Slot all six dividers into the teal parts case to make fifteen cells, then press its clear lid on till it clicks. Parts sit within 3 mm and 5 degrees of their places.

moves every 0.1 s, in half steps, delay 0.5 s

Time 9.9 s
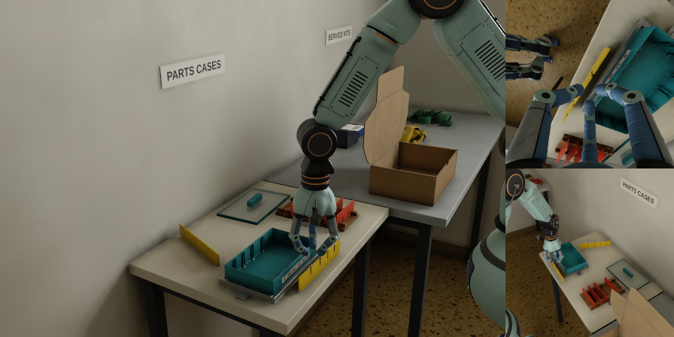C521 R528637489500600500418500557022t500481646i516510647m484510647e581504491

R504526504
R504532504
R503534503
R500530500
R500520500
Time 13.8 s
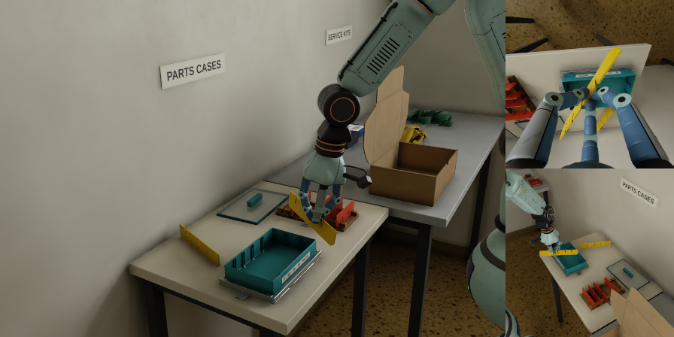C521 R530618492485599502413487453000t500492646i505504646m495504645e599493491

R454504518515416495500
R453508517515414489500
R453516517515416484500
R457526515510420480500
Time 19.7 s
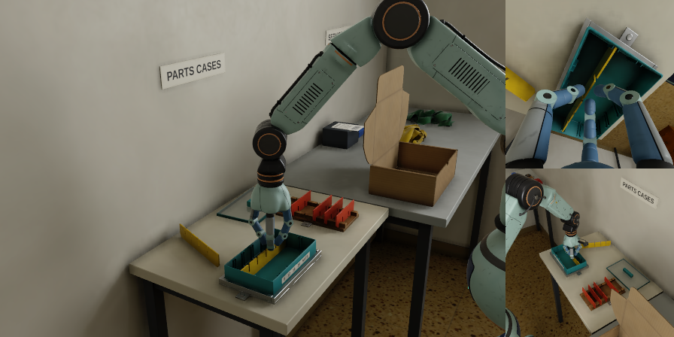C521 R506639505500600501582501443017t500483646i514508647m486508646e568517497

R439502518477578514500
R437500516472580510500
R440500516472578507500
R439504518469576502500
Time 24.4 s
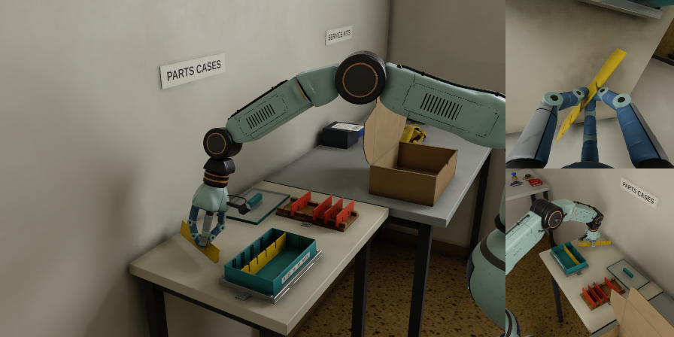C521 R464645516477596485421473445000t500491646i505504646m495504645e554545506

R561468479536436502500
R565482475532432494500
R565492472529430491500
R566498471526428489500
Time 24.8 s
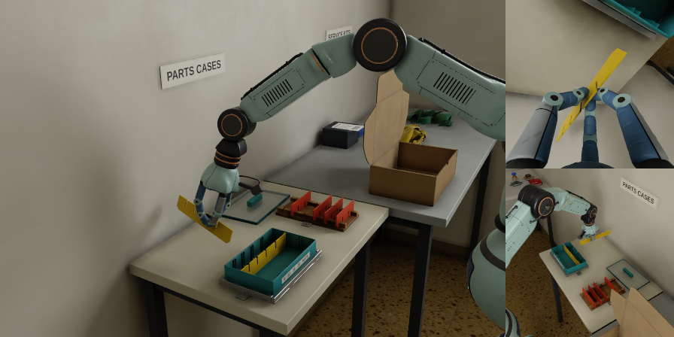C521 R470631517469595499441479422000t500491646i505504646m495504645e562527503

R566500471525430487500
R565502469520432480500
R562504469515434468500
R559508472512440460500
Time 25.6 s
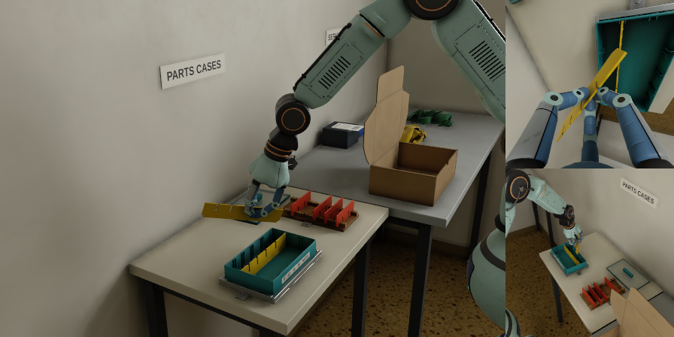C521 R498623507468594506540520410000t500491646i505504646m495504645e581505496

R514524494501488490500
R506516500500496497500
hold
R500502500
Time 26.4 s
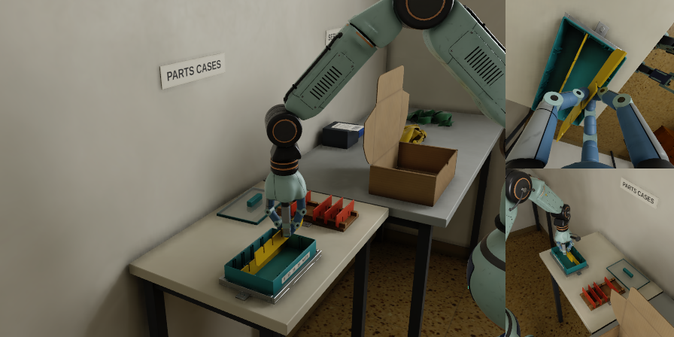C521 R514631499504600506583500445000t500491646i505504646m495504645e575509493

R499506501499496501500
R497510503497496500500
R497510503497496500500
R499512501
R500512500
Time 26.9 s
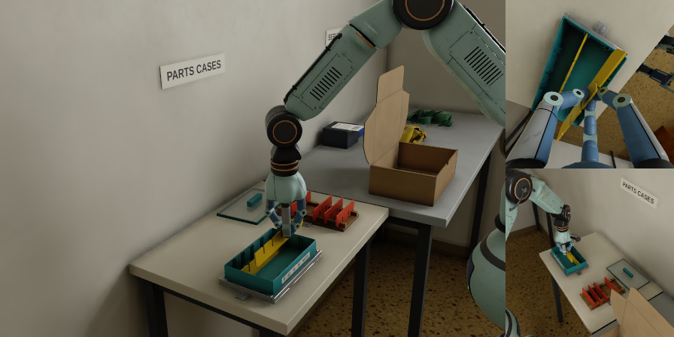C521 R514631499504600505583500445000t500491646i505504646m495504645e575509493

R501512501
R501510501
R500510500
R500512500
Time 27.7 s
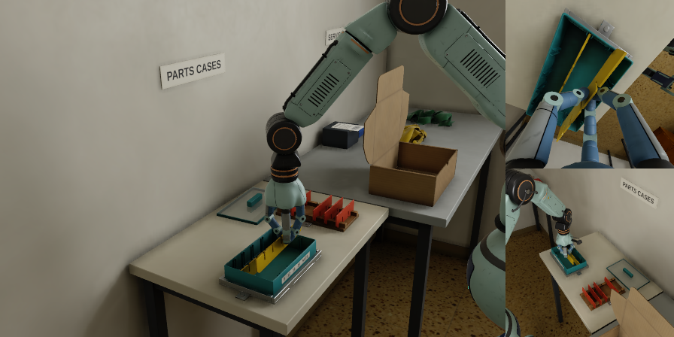C521 R514636500503600504585499447000t500491646i505504646m495504645e573511494

R495508493
R497508497
R499510499499500501500
R500512500496500502500
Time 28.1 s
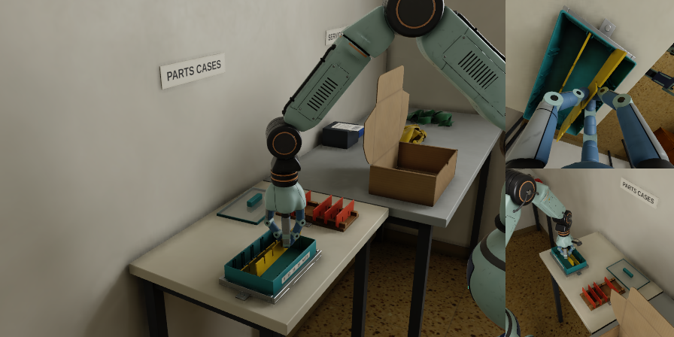C521 R514638500503600504585499447000t500491646i505504646m495504645e572512494

R501512501496500502500
R501512501495500503500
R501512501495500503500
R500510503495500503500
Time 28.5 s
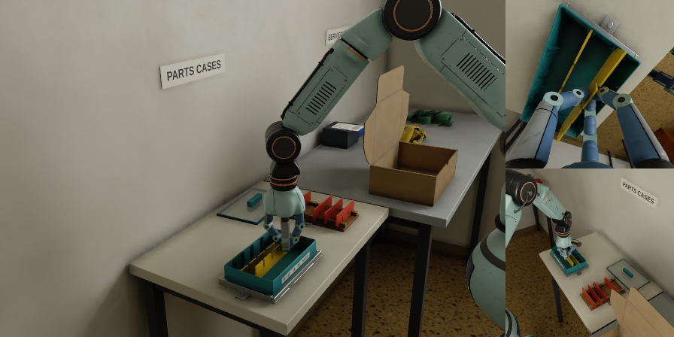C521 R514640499503600504585499447000t500491646i505504646m495504645e571514494

R500510503
R500510500
R500512500
R500512500
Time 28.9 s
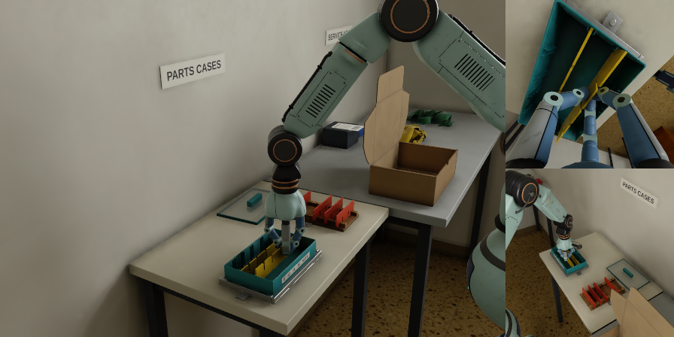C521 R514643499501600500585499447000t500491646i505504646m495504645e570514495

R500510500
R500510500
hold
Rt500524484
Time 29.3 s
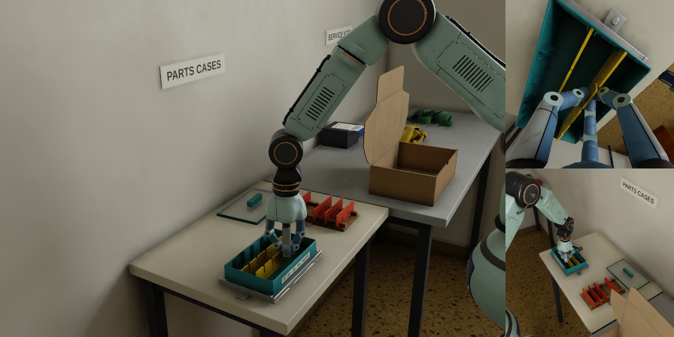C521 R514645499500600498585499447000t500491646i505504645m495504645e569515496

hold
hold
R501502499t500513493i485490489m515491489
Rt500501500i499500500m501500500
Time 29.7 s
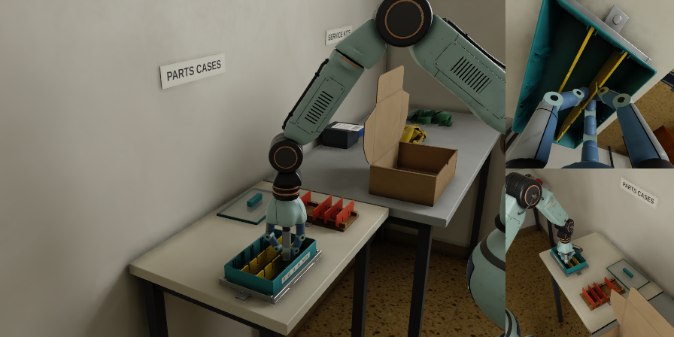C521 R514647499500600498585499447000t500491646i505504645m495504645e568517496

R501502499t500498500i502501500m498501500
R501500499t500496500i503502500m497502500
Rt500494500i507503500m494503500
R500496500t500493500m494503500
R500486500t500496500i506502500
R500474500t500499500
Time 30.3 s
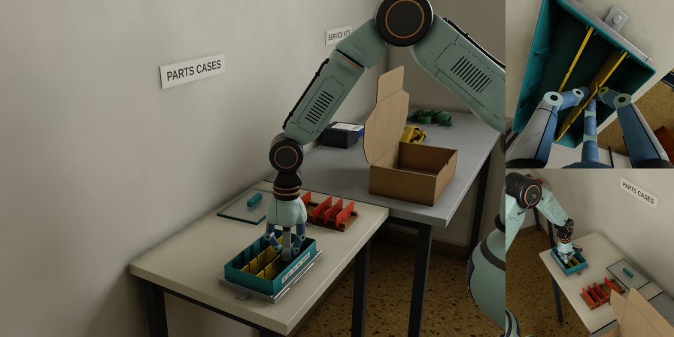C521 R514647499500600498585499447001t500490646i506505646m494505646e568517496

R501454499m498500501
R503434503500508503500i501500501
R511422512500532508500
R521420521499556516500
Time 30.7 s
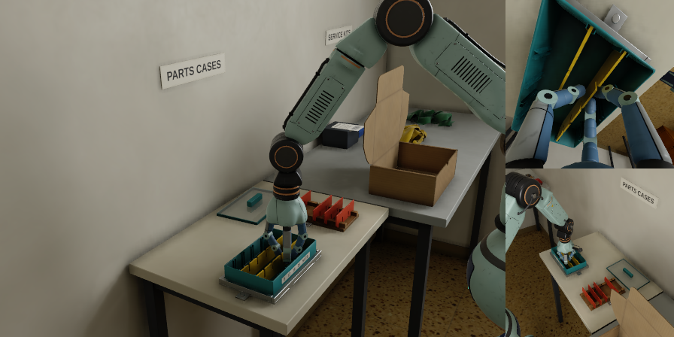C521 R514646499500600498585499447014t500483646i512508646m488508646e569516496

R530436535500568524500
R541458547499574531500
R544478553496576529500
R544490553492576525500
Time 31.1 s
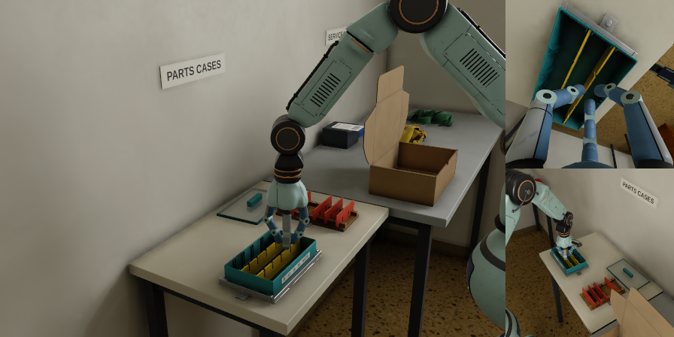C521 R514635499498600498582501442018t500483646i514509647m485508647e574511495

R543496554487578518500
R543500554484580512500
R540500552481582507500
R540500552479582503500
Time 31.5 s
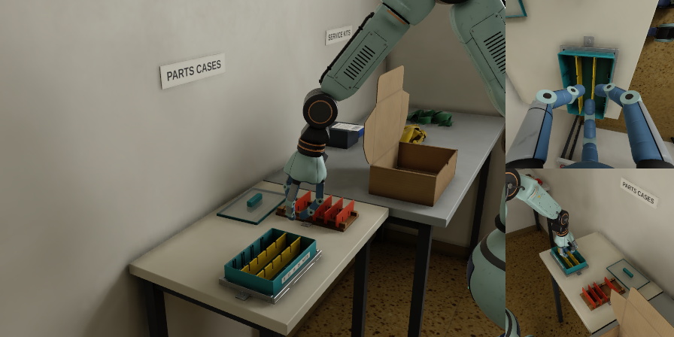C521 R522623508478598504540512409018t500483646i515509647m485508647e591498496

R540500552480580501500
R538500550480580504500
R540500552482580505500
R538500553483580507500
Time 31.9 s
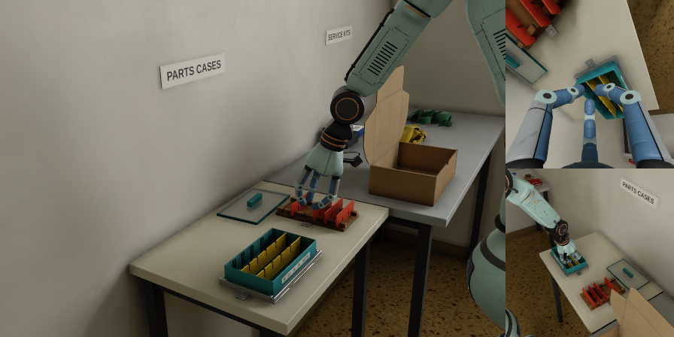C521 R531622520470595510480504402018t500483646i514509647m485508647e600494498

R540502554482582502500
R541506556480580496500
R541512556478580489500
R539518556476576484500
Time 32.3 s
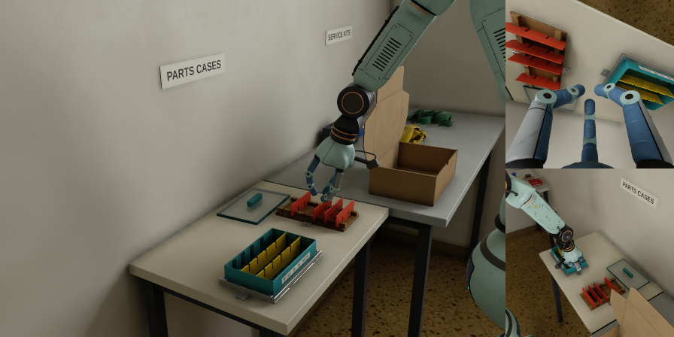C521 R539622531474596512427489432018t500483646i514509647m485508647e603493500

R537530552479570484500
R532540545484564485500
R522546530488550489500
R514546518493538493500
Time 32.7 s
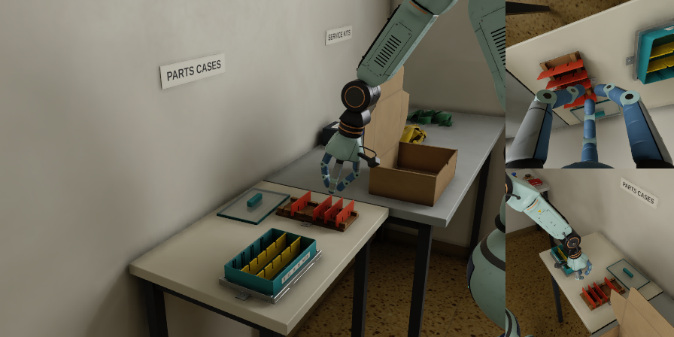C521 R549623543483598512402484489018t500483646i514509647m485508647e605493504

R506536508497524497500
R502524504500512500500
R500512500
hold
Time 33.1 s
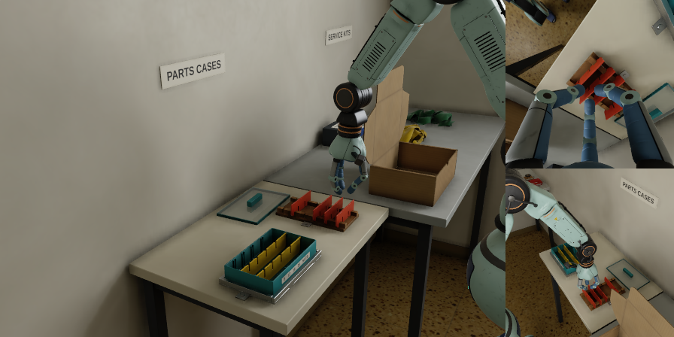C521 R557630553497600502409497541018t500483646i514509647m485508647e599499513

hold
hold
R499508501501500499500t500498501i502501500m498501500
R497518500
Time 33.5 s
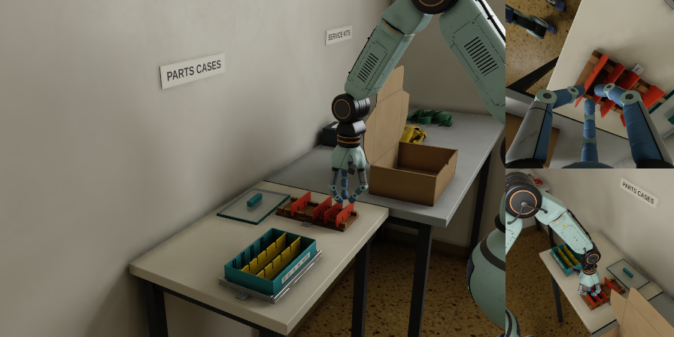C521 R558637554499600500416500555018t500483646i515509647m485508647e595503519

R497526500t500498500
R499528501499502499500
R499522501
R499514501
R500506500
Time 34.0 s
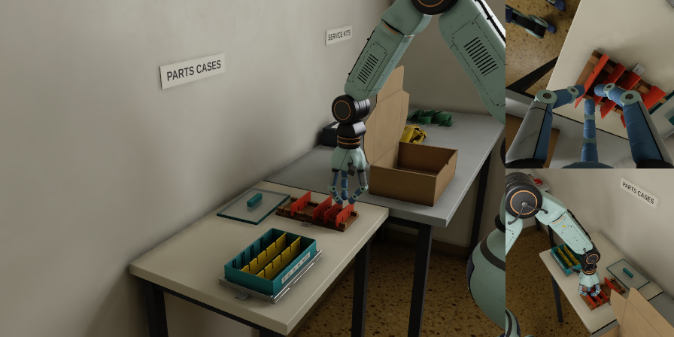C521 R558638554500600500416500555018t500483646i515509647m485508647e594504519

hold
hold
hold
Rt500505500i495497500m505497500
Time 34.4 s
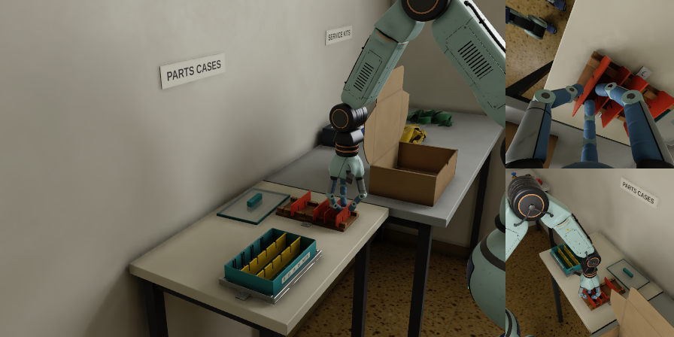C521 R557643555501600500417501556022t500481647i516510647m484509647e591507522

hold
Rt500505500i495497500m505497500
Rt500505500i495497499m505497499
Rt500505500i495497499m505497499
Rt500505500i495497500m505497500
Rt500500499i496497500
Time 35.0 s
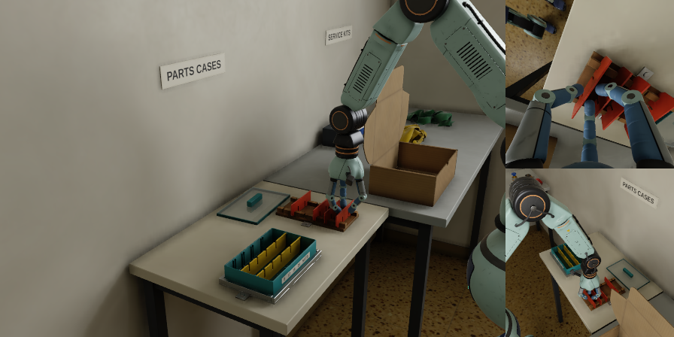C521 R557644555501600500417501556020t500482647i516509647m484509647e591508522

Rt500499500i501500500m505497500
Rt500507497i493496496m506496496
Rt500518491i481489486m518489486
Rt500526485i471483476m527484476
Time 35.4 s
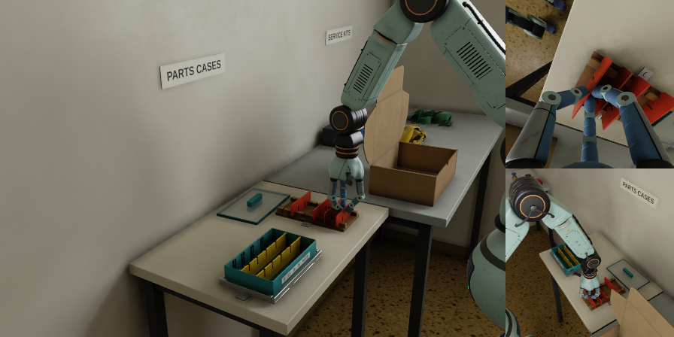C521 R557644555501600500417501556006t500488647i509506647m490505646e591508522

Rt500526483i470482473m529482473
R500496500
R500486500
R500468500
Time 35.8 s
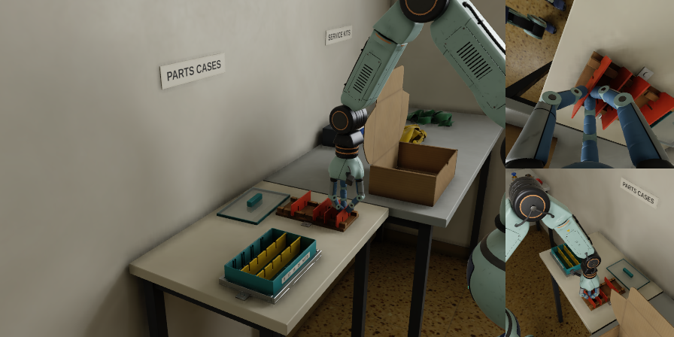C521 R557644555501600500417501556003t500488647i508504647m494504647e591508522

R500448500
R494430492503492503500
R483420480507478507500
R468428461514464515500
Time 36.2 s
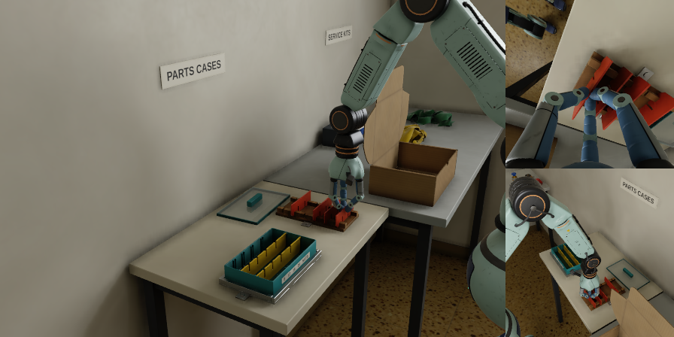C521 R557643554501600500417501556000t500491646i505504646m495504646e591508522

R453456445521454524500
R444482437524446524500
R441494434521440516500
R441498434516436509500
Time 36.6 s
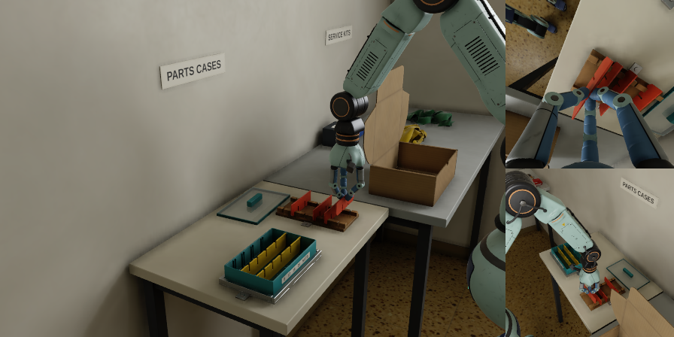C521 R557633554500600501416499554000t500491646i505504646m495504646e596502517

R441500434516434503500
R441502434514434499500
R438502434513434498500
R437502436508436488500
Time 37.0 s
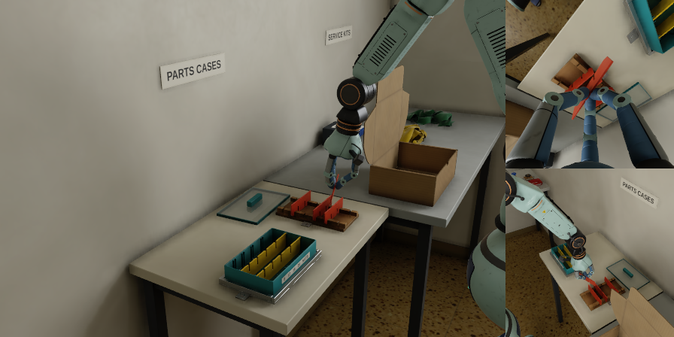C521 R547622543483598513404480521000t500491646i505504646m495504646e603494505

R438502437500440473500
R440506441492448464500
R445514448488454460500
R454520456487462464500
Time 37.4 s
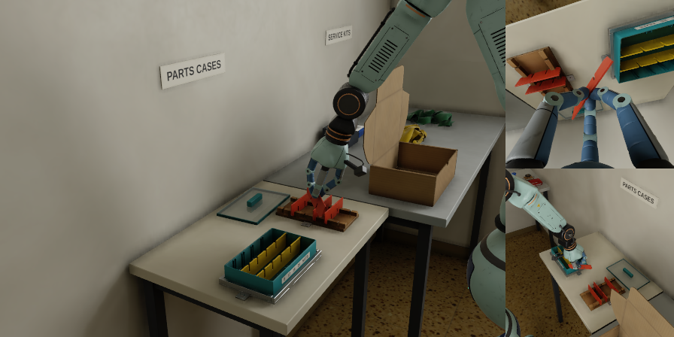C521 R534622529473595513407478470000t500491646i505504646m495504646e601494501

R464528465490474475500
R477528474494482486500
R489524488497490495500
R497516497499496499500
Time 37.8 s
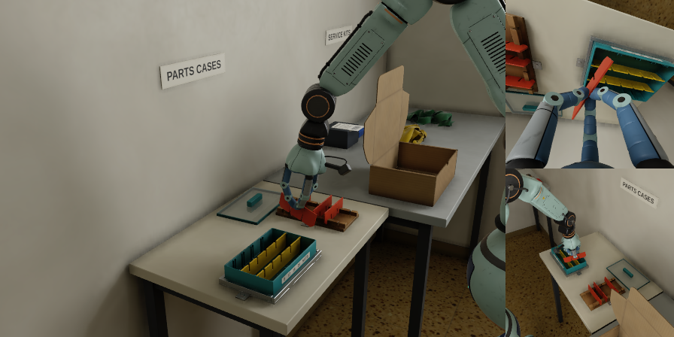C521 R520623515486599504427493432000t500491646i505504646m495504646e589500499

hold
hold
hold
hold
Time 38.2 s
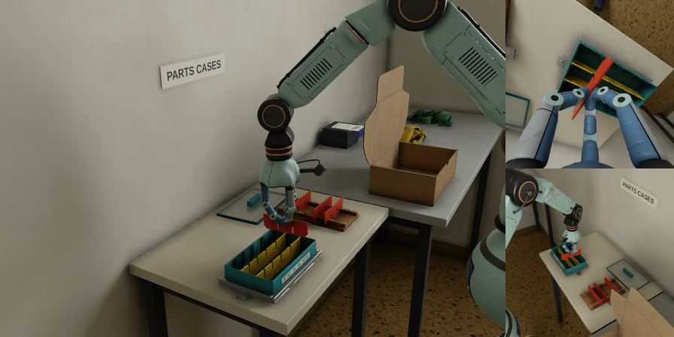C521 R513628507507600496444500417000t500491646i505504646m495504646e575511499

hold
R500502500
R499506501
R499510501497500500500
R499512501
